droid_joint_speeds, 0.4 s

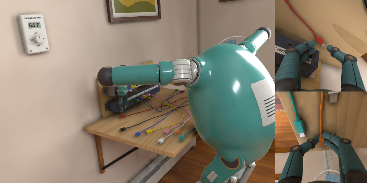R joints 83 113 -94 133 76 -57 29, 311 -442 18, 6 -11 -99, 96 26 3, 8, tips 0 -13 145, 12 11 146, -12 14 147. L joints 89 70 -70 103 81 -82 6, 524 264 67, 12 6 -99, -67 75 -3, 29, tips 0 24 146, 12 -22 147, -12 -23 147. Torso joints 431. Base. Camera -639 984 553, 78 -57 -27, -61 -79 -9

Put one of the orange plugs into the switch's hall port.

[0.16, -0.19, 0.23, -0.06, 0.19, -0.26, -0.41, 1.00, 0.000, -0.012, 0.006, 0.000, 0.009, 0.004, 0.000, 0.009, 0.005, 0.00, 0.00, 0.00, 0.00, 0.00, 0.00, 0.00, 0.76, 0.000, 0.000, 0.000, 0.000, 0.000, 0.000, 0.000, 0.000, 0.000, 0.000, 0.000, 0.000, 0.000]
